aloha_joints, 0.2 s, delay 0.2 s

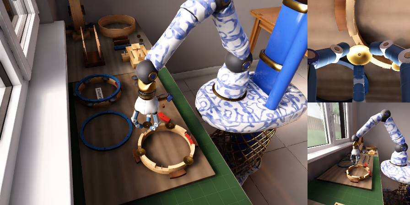R joints -7 27 7 106 -5 47 -44, 497 100 90, 0 0 -100, 48 88 0, 33, tips 0 -23 146, 22 13 146, -21 13 146. Torso joints 443. Base. Camera 667 697 758, -23 -71 -67, -95 30 1
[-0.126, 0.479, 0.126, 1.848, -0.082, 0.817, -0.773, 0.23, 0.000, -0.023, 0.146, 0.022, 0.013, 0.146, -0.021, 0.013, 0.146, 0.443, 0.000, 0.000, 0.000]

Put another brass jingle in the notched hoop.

[-0.129, 0.506, 0.123, 1.861, -0.088, 0.775, -0.767, 0.13, 0.000, -0.021, 0.145, 0.018, 0.011, 0.145, -0.017, 0.010, 0.145, 0.443, 0.000, 0.000, 0.000]
